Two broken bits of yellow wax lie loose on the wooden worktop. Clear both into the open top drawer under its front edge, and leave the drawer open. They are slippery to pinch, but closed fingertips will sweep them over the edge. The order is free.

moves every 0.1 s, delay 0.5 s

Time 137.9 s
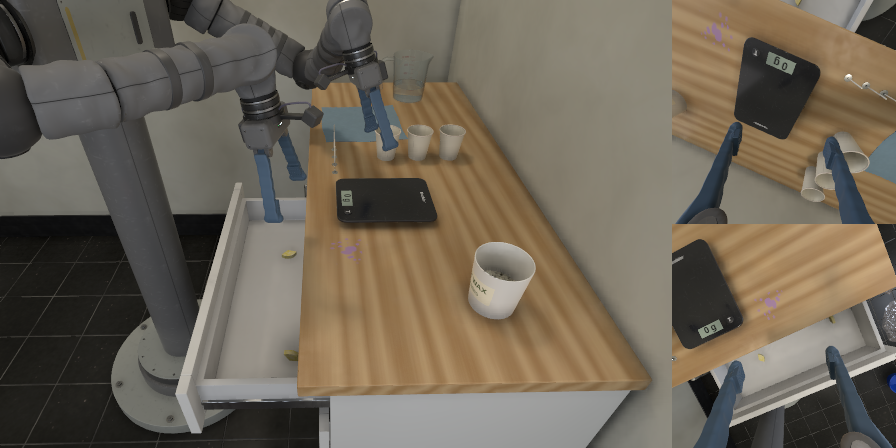C538 R480617415517598496475500403124e409548360 L528614468530595489480518596124e486599540

hold
hold
hold
hold
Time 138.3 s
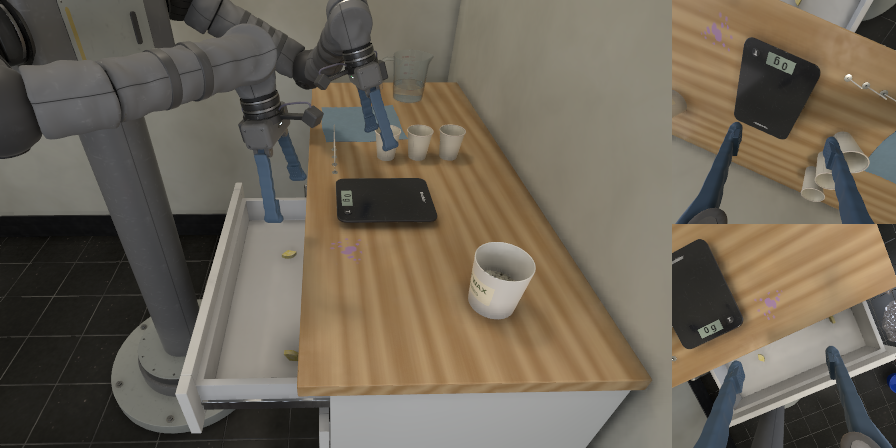C538 R480617415517598496475500403124e409548360 L528614468530595489480518596124e486599540

done
